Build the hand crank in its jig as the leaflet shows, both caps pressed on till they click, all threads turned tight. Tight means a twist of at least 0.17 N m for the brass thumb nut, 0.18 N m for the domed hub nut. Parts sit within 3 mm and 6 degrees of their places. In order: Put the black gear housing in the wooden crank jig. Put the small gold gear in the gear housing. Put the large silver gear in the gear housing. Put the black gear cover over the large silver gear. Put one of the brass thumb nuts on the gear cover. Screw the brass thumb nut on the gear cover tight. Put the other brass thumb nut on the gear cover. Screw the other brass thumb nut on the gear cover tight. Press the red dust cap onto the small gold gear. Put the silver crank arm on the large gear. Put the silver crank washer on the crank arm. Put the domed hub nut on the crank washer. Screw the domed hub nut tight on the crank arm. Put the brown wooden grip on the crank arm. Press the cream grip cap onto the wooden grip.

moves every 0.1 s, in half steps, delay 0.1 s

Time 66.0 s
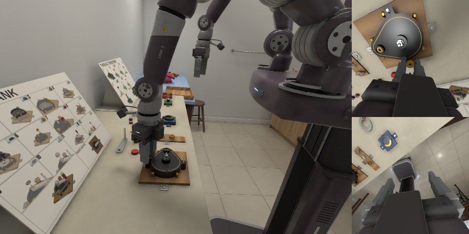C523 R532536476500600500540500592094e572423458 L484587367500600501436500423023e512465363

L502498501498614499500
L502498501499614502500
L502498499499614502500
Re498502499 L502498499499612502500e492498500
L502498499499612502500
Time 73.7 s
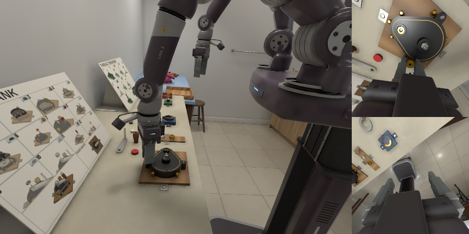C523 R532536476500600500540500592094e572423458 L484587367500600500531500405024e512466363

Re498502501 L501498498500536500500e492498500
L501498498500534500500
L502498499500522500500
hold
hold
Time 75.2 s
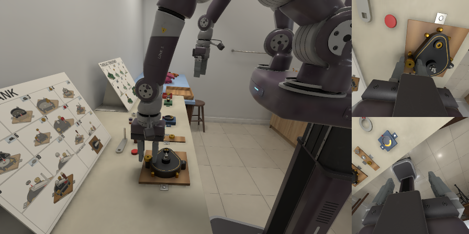C523 R532536476500600500540500592094e572424458 L484587367500600500600500506032e511465363

hold
hold
L502498499500546500468
L502498499500588500500
L502498499500606500500
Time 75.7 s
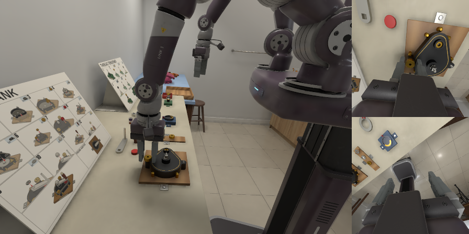C523 R532536476500600500540500592094e572424458 L484587367500600500597500478023e511466363

L502498501499608502500
L502498501499608502500
L502498501499606502500
L502498499499608502500
L502498499499600502500
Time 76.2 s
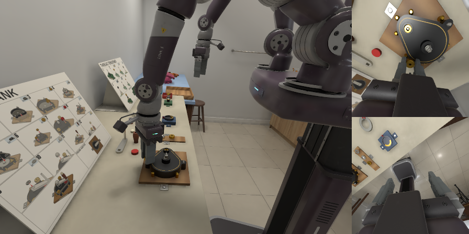C523 R532536476500600500540500592094e572424458 L484587367500600500535500406023e511466363

L502498499499564502500
hold
L502498499500504500500
hold
hold
hold
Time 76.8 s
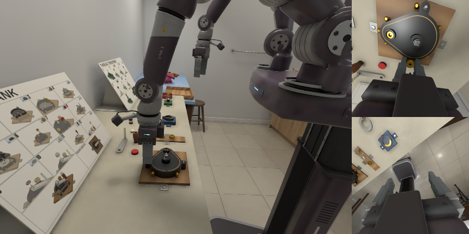C523 R532536476500600500540500592094e572423458 L484587367500600500507500400023e511466363

hold
L502498499500456500510
L502498499500412500509
L502498501500392500500
L502498501501394498500
L500498500502394499500
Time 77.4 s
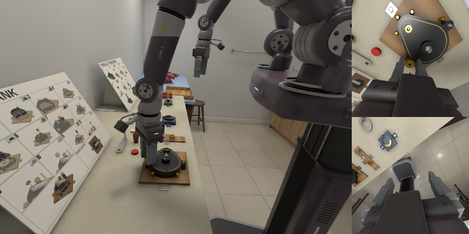C523 R532536476500600500540500592094e572424458 L484587367500600500570500429032e511466363

L500498500502394501500
L502498501500392500500
L502498499500400500500
L502498499500436500500
L502498501500476500500
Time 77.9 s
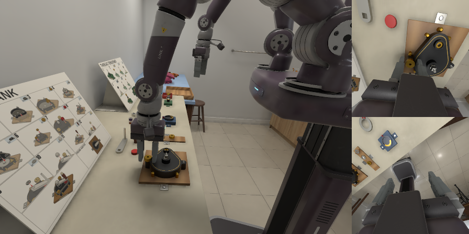C523 R532536476500600500540500592094e572424458 L484587367500600500600500506032e511466363

L502498501
hold
L502498499500508500468
L502498499500544500500
L502498499500584500500
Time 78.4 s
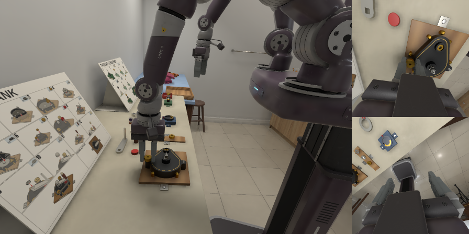C523 R532536476500600500540500592094e572424458 L484587367500600500600500496023e511466363

L502498499500604500500
L502498499500608500500
L502498499499608502500
L502498499498606501500
L502498499498606501500
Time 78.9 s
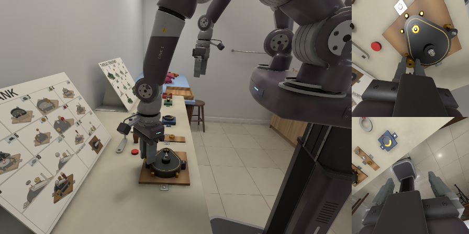C523 R532536476500600500540500592094e572423458 L484587367500600500553500415023e512466363

L502498501500600500500
L502498501500564500500
hold
L502498499500504500500
hold
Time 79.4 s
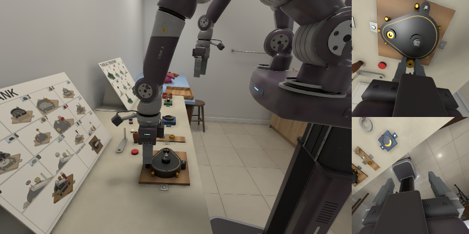C523 R532536476500600500540500592094e572423458 L484587367500600500508500400023e512466363

hold
L502498499500456500510
L502498501500412500509
L500498500500394500500
L500498500500394500500
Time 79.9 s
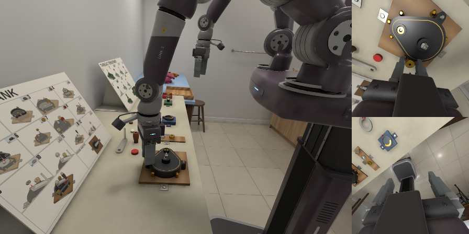C523 R532536476500600500540500592094e572423458 L484587367500600500554500416032e512466363

L500498500502392501500
L502498501502394501500
L502498499500394500500
L502498499501400498500
L502498501500436500500
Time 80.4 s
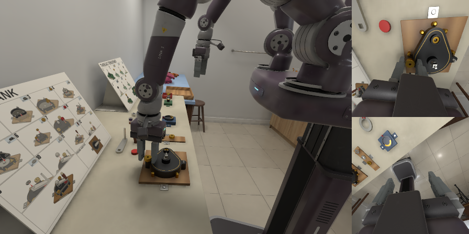C523 R532536476500600500540500592094e572424458 L484587367500600500600500497032e512466363

L502498501500476500500
hold
hold
L501500498500544500468
L501500498500588500500
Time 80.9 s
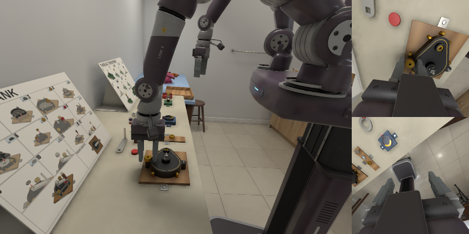C523 R532536476500600500540500592094e572424458 L484587367500600500600500497024e512466363

L502498499500606500500
L501498498499608502500
L501498498499608502500
L501498498499608502500
L501498498499606502500
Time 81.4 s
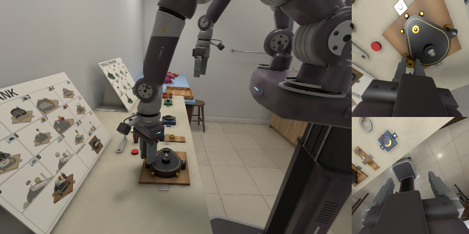C523 R532536476500600500540500592094e572424458 L484587367500600500553500415023e512466363

L500498500499600502500
L500498500499564502500
L500498500499526502500
L502498499500492500500
hold
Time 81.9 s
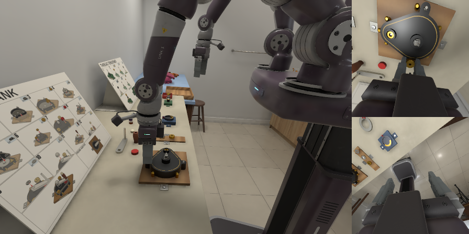C523 R532536476500600500540500592094e572424458 L484587367500600500511500401024e512466363

hold
hold
L502498501500500500500
L502498501500488500510
L502498501500454500509
L502498499500422500500
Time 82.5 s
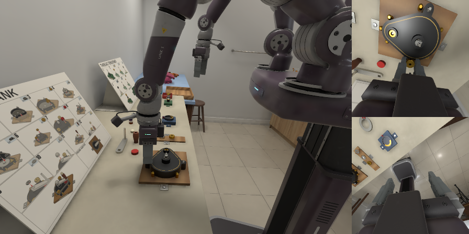C523 R532536476500600500540500592094e572423458 L484587367500600500520500402033e512466363

L502498499500408500500
L502498501501404498500
L502498501502404499500
L502500499500416500500
L502498499500450500500
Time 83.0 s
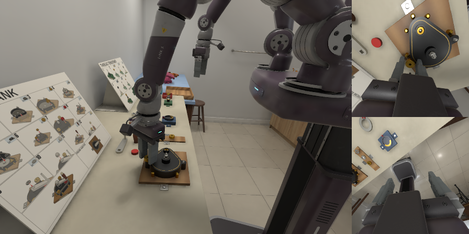C523 R532536476500600500540500592094e572424458 L484587367500600501586500450032e512466363

L502498501
hold
hold
L502498501500500500468
hold
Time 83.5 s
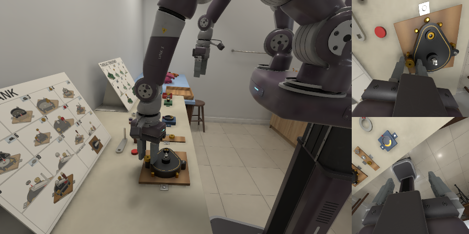C523 R532536476500600500540500592094e572424458 L484587368501600501593500462032e512466363

hold
hold
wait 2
L502498499500530500500
L501498498500552500500
L501498498499542502500
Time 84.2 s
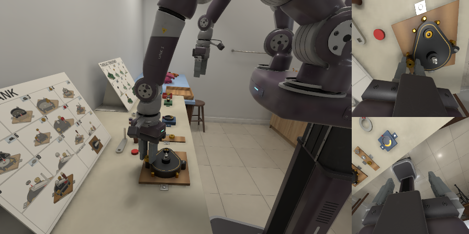C523 R532536476500600500540500592094e572423458 L484587368501600501584500446023e512466363

hold
hold
L502498499500502500500
L502498499500502500511
hold
hold
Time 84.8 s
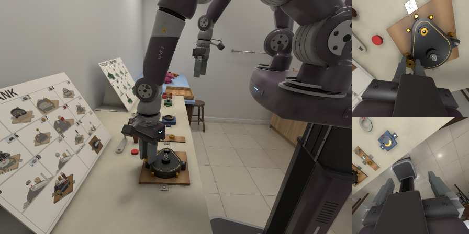C523 R532536476500600500540500592094e572423458 L484587367500600501580500440035e512466363

hold
hold
hold
R491514479500496500460 L502472501
R478532457500490500460 L503444497500496500500
R469548438500486500462 L504432478500470500500
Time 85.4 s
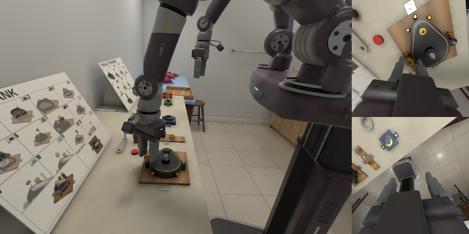C523 R530539472500600500537500593053e569425457 L484582367500600501581500441035e514461363

R464556426499484502500 L509438457500444500500
R460562419499482502500 L512452441501424498500
R458562418499482502500 L513470435501416498500
R460562419499482502500 L513482435501414498500
R460562419498482501500 L515484436500412500500
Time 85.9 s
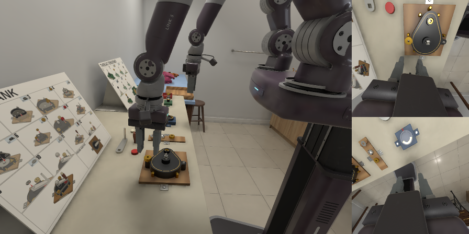C523 R519555452501600501523499597041e553436448 L487571353500600501600500502035e518451353

R460562419498482501500 L515482436498412499500
R460560419498482501500 L517480436499412498500
R460560419498482501500 L515480436501412498500
R460562419497482503500 L516482434500412500500
R459564421499484504500 L515482436498414499500
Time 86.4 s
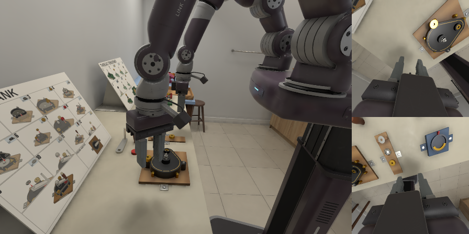C523 R508572431501600500507500600041e540452435 L490567336500600501567499574035e522447342

R463564428499484502500 L515482438498414499500
R473558445498488501500 L515482438500414500500
R483550464498492501500 L515482436500414500500
R492528483 L515480436498414499500
R497508495 L514482440498418499500
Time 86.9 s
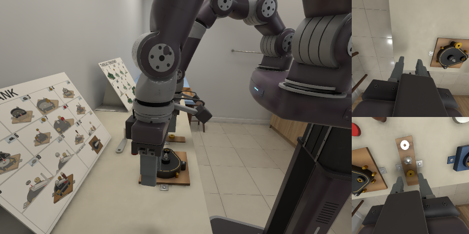C523 R502586418501600501498499600041e534467426 L493562319500600500495500600035e527445332

L513484450500430500500
L511488466500448500500
L505492481498470499500
hold
hold
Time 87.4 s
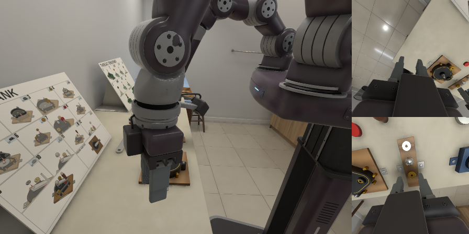C523 R501586418501600500498500600041e534467426 L495560311500600500456500590035e529444328

hold
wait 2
R503498503
hold
R503498503
hold
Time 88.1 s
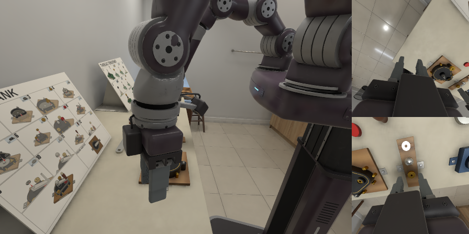C523 R501586419501600500498500600041e534467427 L495560311500600500456500590035e529444328

hold
R507518504499500502500
R509536506
R507544506
R503538503
R504524501
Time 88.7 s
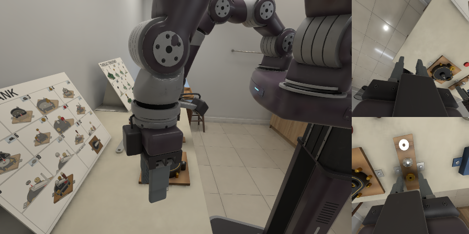C523 R502593419500600500498500600041e532473426 L495560311500600500456500590035e529444328

hold
hold
hold
R501498502500500500460
R501498502500500500460
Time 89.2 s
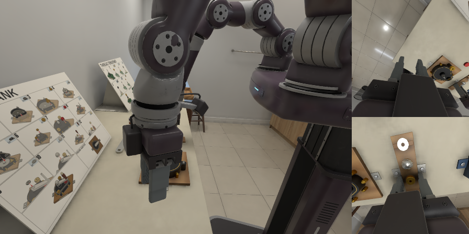C523 R503595419500600500498500600041e532474426 L495560311500600500456500590035e529444328

R502498501500500500463
R502498501
hold
hold
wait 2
R502470501
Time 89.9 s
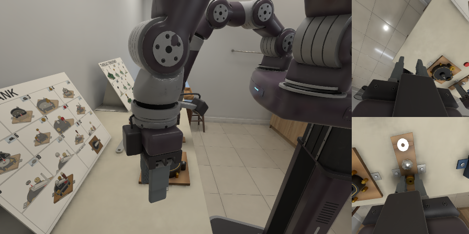C523 R503595419500600500498500600024e532474426 L495560311500600500456500590035e529444328

R503440497500496500500
R507418481500476500500
R512414464500452500500
R514432448500430500500
R515458438501418498500
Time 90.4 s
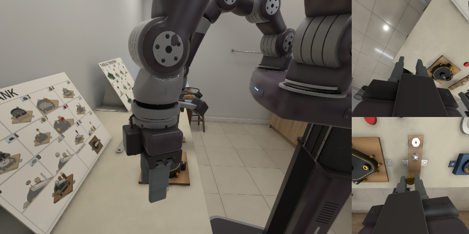C523 R504578412499600500467500594024e538459423 L495560311500600500456500590035e529444328

R514478433501412498500
R514490433500410500500
R518496434500412500500
R518498434500412500500
R516498434498412499500
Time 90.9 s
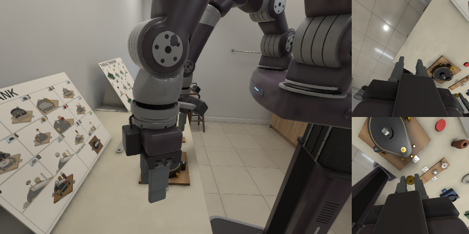C523 R507575395500600501409499541024e543459412 L495560311500600500456500590035e529444328

R516498434498412499500
R516498434498412501500
R516502434500410500500
R516514434500412500500
R515524438498418499500
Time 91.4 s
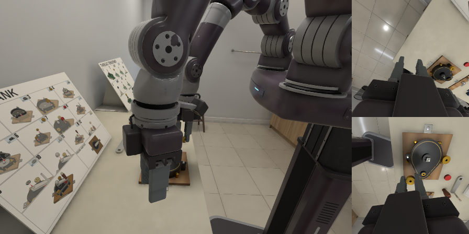C523 R510576377500600501408500461024e546464402 L495560311500600500456500590035e529444328

R512538454498438501500
R507542473498462501500
R505530489498484501500
R502510499
R501498502500500500500
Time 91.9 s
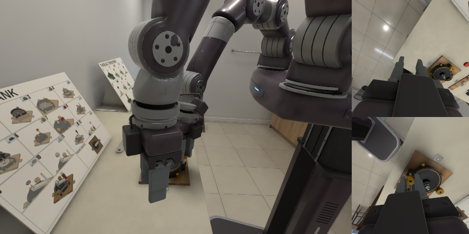C523 R512584369500600500425499434024e546472397 L495560311500600500456500590035e529444328

hold
R502498501
R502500501
R504502501
R504506501
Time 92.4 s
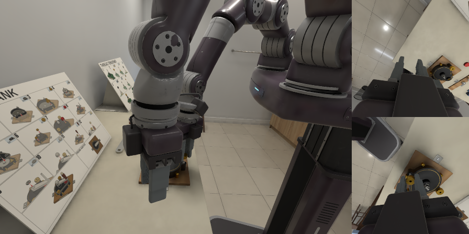C523 R512584369500600500425500434024e546472397 L495560311500600500456500590035e529444328

R506508500
R504506499
R504506499
R502508501
R501508502
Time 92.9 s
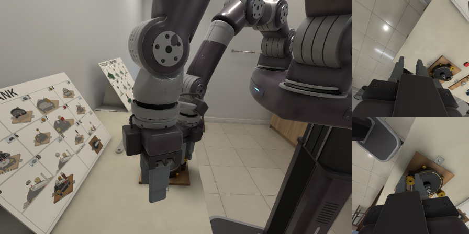C523 R512587369500600500425500434024e546474396 L495560311500600500456500590035e529444328

R501506502
R501504502
hold
R501498502
hold
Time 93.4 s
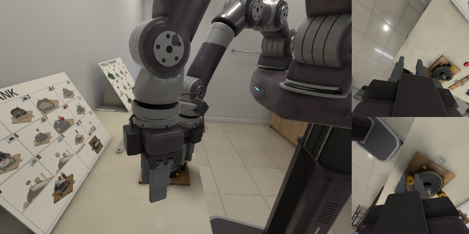C523 R512587369500600500425500434024e546475396 L495560311500600500456500590035e529444328

hold
hold
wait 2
R501498502499546502500
R503498503499590502500
R503498503500610500500
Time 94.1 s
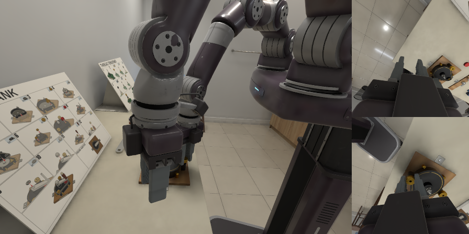C523 R512587369500600500412500452024e546475396 L495560311500600500456500590035e529444328

R503498503500612500500
R503498503499612502500
R504498501499612502500
R506498502498612499500
R506498502498612499500
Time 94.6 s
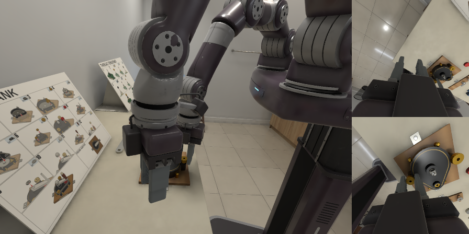C523 R513587369500600500413500550024e546474396 L495560311500600500456500590035e529444328

R506498502500612500500
R506498502500612500500
R504498499498612499500
R504498499498612499500
R504498499498612499500
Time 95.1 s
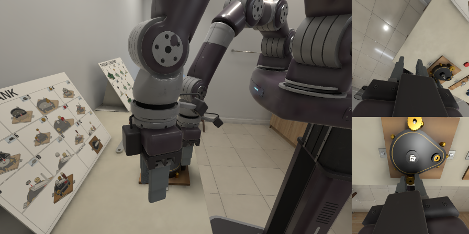C523 R513588369500600500497500600024e546475396 L495560311500600500456500590035e529444328

R504498499498612499500
R504498499498610499500
R504498499498612499500
R502498499498614501500
R502498499499612502500
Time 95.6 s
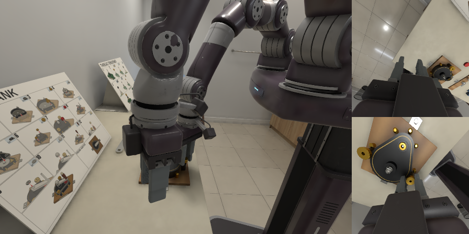C523 R513588369500600500584500554024e546475396 L495560311500600500456500590035e529444328

R502498499499612502500
R502498499498610501500
R502498499498612501500
R502498501498606501500
R502498501500566500500
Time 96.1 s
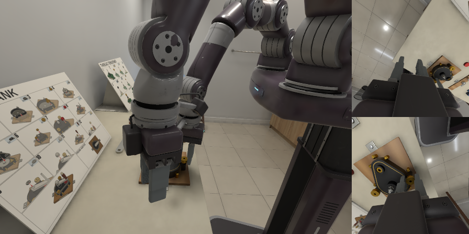C523 R512588369500600500590500457024e546475396 L495560311500600500456500590035e529444328

R502498501500526500500
hold
hold
R502498499500452500510
R502498501500406500508
